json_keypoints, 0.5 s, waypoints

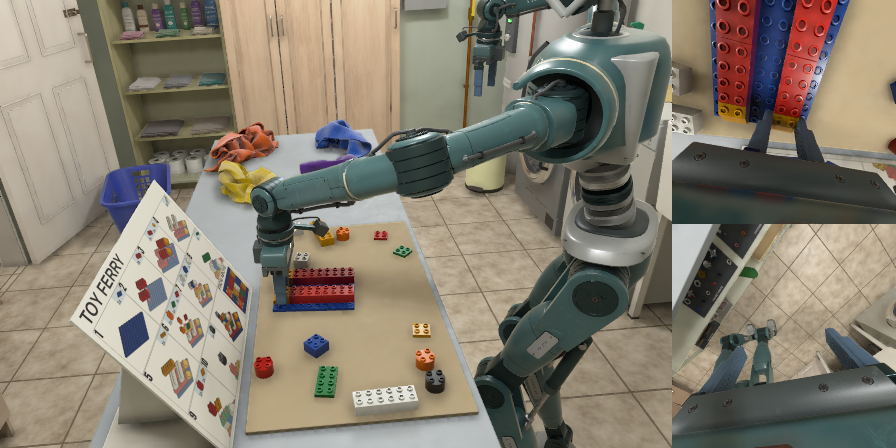R 346 -333 248, 0 0 -100, 0 -100 0, 110. L 465 515 32, 1 0 -100, -49 87 0, 31. Base. Camera -108 1189 644, 48 -74 -47, -85 -52 -5
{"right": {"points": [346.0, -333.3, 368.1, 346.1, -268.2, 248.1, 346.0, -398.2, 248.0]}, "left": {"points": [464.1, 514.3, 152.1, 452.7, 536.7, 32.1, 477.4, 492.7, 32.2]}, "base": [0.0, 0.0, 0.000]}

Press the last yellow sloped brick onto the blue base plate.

{"right": {"points": [346.0, -332.5, 369.2, 346.1, -267.6, 249.2, 346.1, -397.6, 249.3]}, "left": {"points": [464.5, 515.2, 153.2, 449.0, 543.8, 33.3, 480.4, 487.5, 33.1]}, "base": [-0.1, -0.2, -0.001]}
